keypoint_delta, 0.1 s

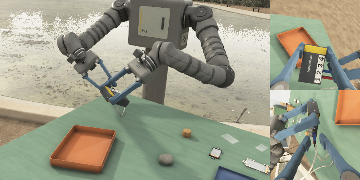R -79 356 862, 71 55 -43, -67 73 -17, 26. L -73 346 780, -76 56 -33, -53 -26 81, 59. Camera 533, 2 39 92, 100 -6 0

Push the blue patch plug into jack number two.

R495496502 L500499500506504492495499508
